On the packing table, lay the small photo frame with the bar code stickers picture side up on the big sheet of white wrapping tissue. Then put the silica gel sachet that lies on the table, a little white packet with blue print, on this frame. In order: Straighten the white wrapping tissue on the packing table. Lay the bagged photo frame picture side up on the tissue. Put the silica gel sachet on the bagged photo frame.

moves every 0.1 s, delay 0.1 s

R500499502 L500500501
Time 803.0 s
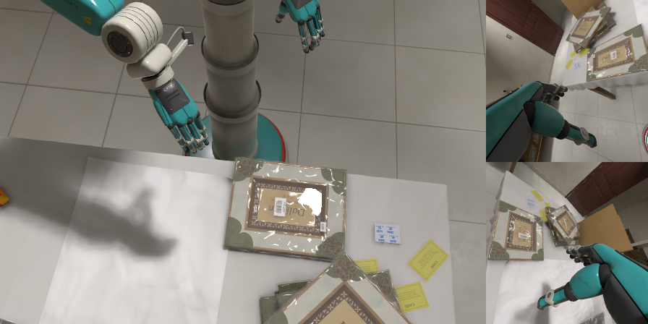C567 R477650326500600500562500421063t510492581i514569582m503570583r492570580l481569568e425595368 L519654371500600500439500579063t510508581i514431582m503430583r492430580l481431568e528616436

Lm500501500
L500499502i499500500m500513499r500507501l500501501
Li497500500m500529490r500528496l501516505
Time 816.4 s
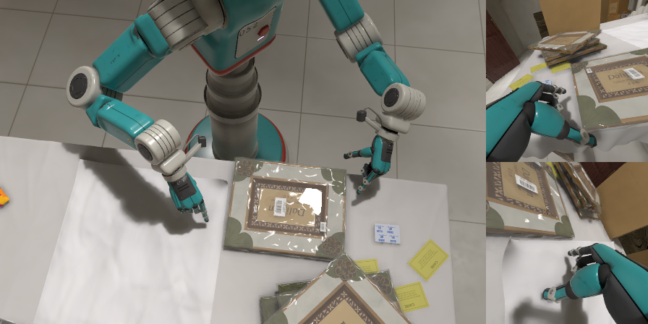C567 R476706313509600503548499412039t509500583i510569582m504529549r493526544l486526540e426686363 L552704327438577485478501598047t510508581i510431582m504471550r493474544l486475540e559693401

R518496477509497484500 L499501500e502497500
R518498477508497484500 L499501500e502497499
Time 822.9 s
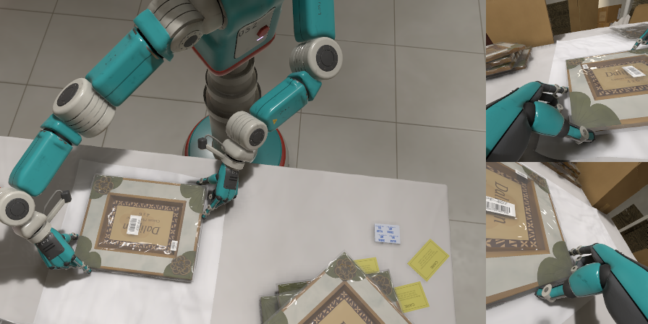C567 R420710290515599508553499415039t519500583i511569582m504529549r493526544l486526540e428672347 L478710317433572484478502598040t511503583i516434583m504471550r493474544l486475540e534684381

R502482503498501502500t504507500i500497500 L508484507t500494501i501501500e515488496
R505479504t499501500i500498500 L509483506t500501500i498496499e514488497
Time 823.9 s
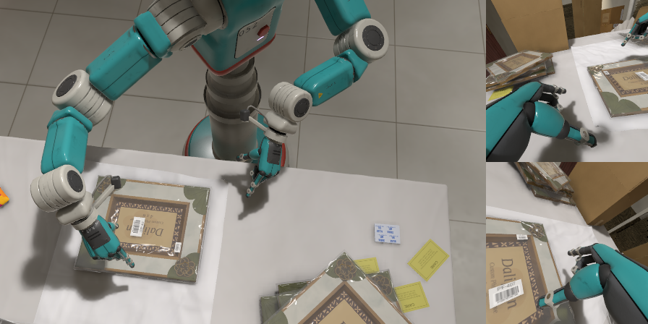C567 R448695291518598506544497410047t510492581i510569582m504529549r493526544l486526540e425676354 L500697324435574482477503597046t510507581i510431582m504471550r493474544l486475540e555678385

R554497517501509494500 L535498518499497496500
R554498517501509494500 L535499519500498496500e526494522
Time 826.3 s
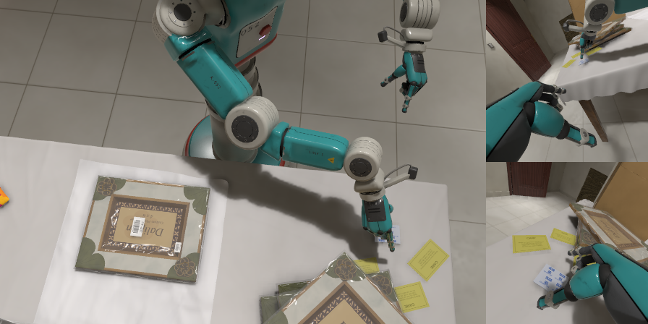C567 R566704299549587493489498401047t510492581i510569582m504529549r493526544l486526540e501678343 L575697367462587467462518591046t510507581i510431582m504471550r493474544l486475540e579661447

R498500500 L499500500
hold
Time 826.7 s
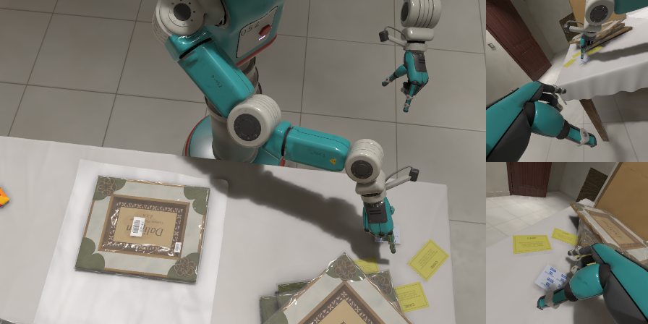C567 R566704299549587493489498401047t510492581i510569582m504529549r493526544l486526540e502677343 L575697367462587467462518591046t510507581i510431582m504471550r493474544l486475540e579661447

R498508501
R498511501i500494501
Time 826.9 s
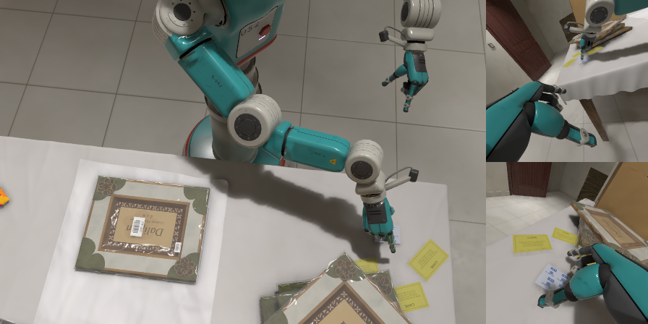C567 R567705299550587493489499401042t510496582i510567583m504529549r493526544l486526540e502678343 L575697367462587467462518591046t510507581i510431582m504471550r493474544l486475540e579661447

R498511501t500505500i500495500
R498509501i500495500
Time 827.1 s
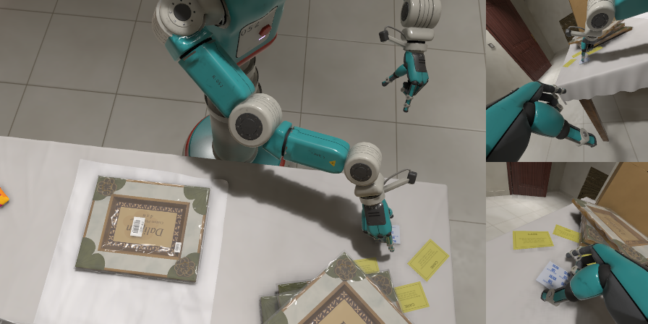C567 R567708299549587493489499401036t510500582i510563583m504529549r493526544l486526540e502678344 L575697367462587467462518591046t510507581i510431582m504471550r493474544l486475540e579661447

R498506502t500503500i500496500
R498503502t500503500i500496500
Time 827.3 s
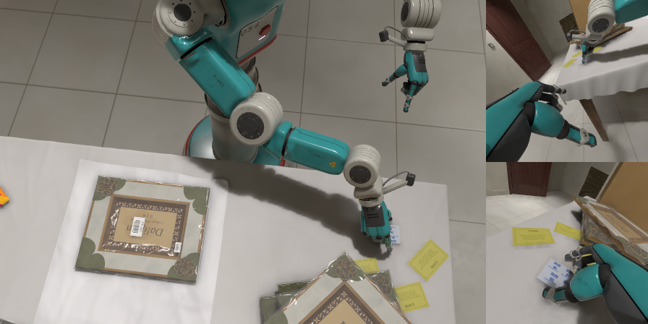C567 R567710299549587493489498401032t510502582i510560583m504529549r493526544l486526540e503678345 L575697367462587467462518591046t510507581i510431582m504471550r493474544l486475540e579661447

R497501501t500504500i500496500
Ri500496500
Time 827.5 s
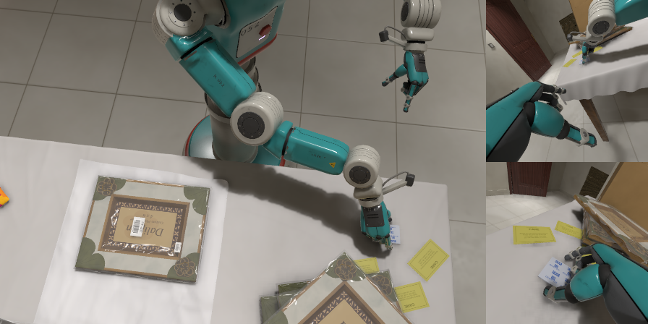C567 R567711299550587493489499401029t510504582i510558583m504529549r493526544l486526540e503678345 L575697367462587467462518591046t510507581i510431582m504471550r493474544l486475540e579661447

Rt500504500i500496500
Rt500504500i500496500
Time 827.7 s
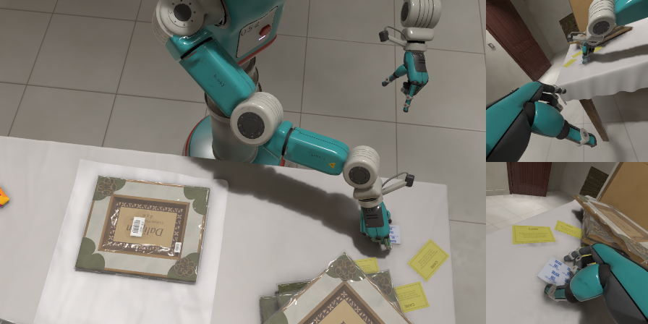C567 R567711299550587493489498401026t510506582i510555583m504529549r493526544l486526540e503678345 L575697367462587467462518591046t510507581i510431582m504471550r493474544l486475540e579661447

Rt500504500i500495500
Rt500504500i500495500
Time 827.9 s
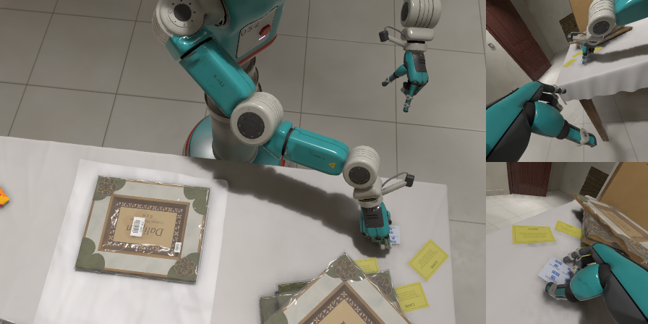C567 R567711299550587493489498401022t510509582i510553583m504529549r493526544l486526540e503678345 L575697367462587467462518591046t510507581i510431582m504471550r493474544l486475540e579661447

Rt500504500i500495500
Rt499504500i499495500
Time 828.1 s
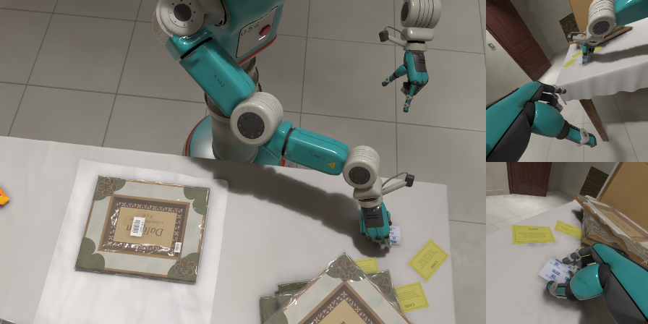C567 R567711299549587493489498401019t511511582i510550583m504529549r493526544l486526540e503678345 L575697367462587467462518591046t510507581i510431582m504471550r493474544l486475540e579661447

Rt499504500i499494500
Rt500505500i500494500
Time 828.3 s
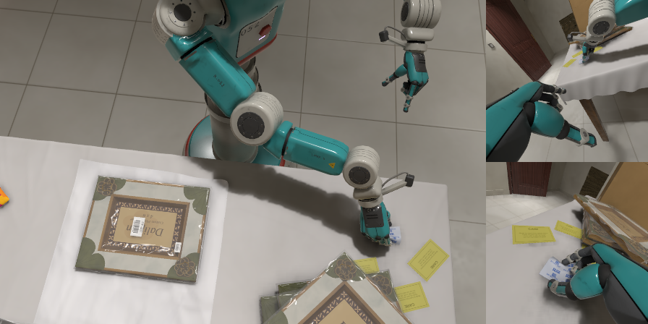C567 R567711299550587493489498401016t510512582i510547583m504529549r493526544l486526540e503678345 L575697367462587467462518591046t510507581i510431582m504471550r493474544l486475540e579661447

Rt500505500i501493500
Rt500506500i501493500
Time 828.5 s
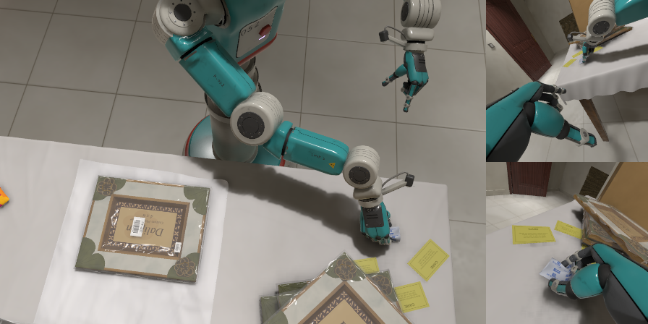C567 R567711299550587493489498401012t510514582i510544583m504529549r493526544l486526540e503678345 L575697367462587467462518591046t510507581i510431582m504471550r493474544l486475540e579661447

Rt500506500i501493500
Rt499506499i500493499
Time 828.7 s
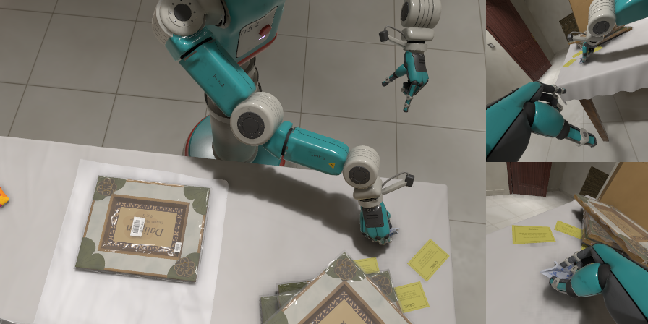C567 R567711299550587493489498401009t511516583i510541584m504529549r493526544l486526540e503678345 L575697367462587467462518591046t510507581i510431582m504471550r493474544l486475540e579661447

Rt499507499i501492498
R498496501t499507499i501493498
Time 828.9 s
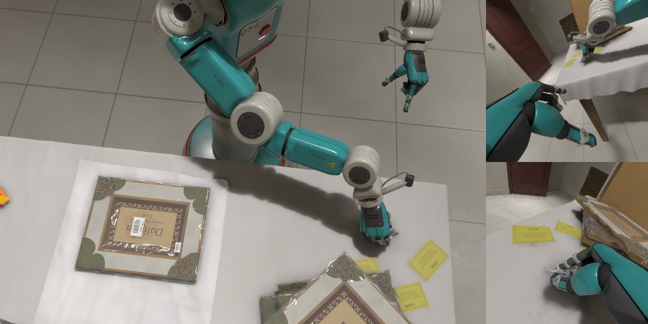C567 R567711299549587493489499401004t511520582i510537583m504529549r493526544l486526540e503678345 L575697367462587467462518591046t510507581i510431582m504471550r493474544l486475540e579661447

R498493501
R497489502t500506500
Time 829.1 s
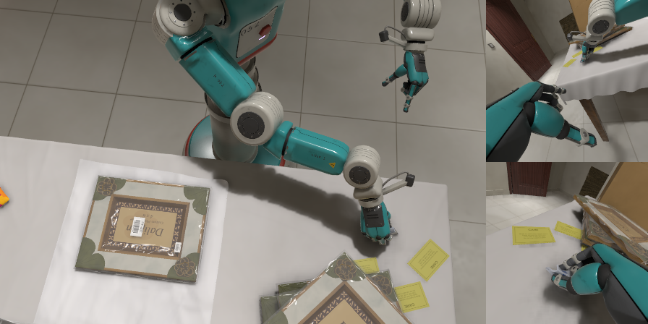C567 R567710299549587493489499401001t510521583i511535583m504529549r493526544l486526540e503678345 L575697367462587467462518591046t510507581i510431582m504471550r493474544l486475540e579661447

R497486502t500507500
R497484501t500508500
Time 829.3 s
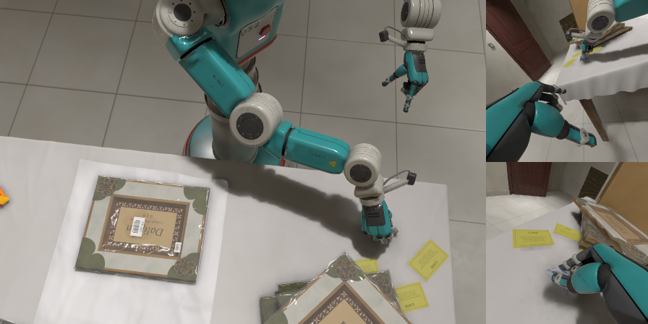C567 R567708299549587493489499401001t510522583i511536583m504529549r493526544l486526540e503678344 L575697367462587467462518591046t510507581i510431582m504471550r493474544l486475540e579661447

R498483501t500510499i501496499
R498489501t501509497
